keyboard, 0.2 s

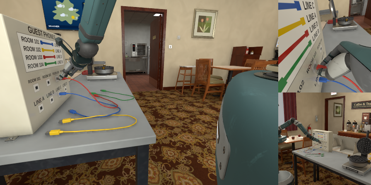R -360 102 606, -75 66 -4, -4 2 100, 2, tips 15 34 124, 16 57 125, 7 45 63. Base. Camera 1023, 0 28 96, 100 0 0

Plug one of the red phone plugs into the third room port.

> a1 w2 k2 e2 j2 x2 thumb 0 5 -3 index 1 -4 -3
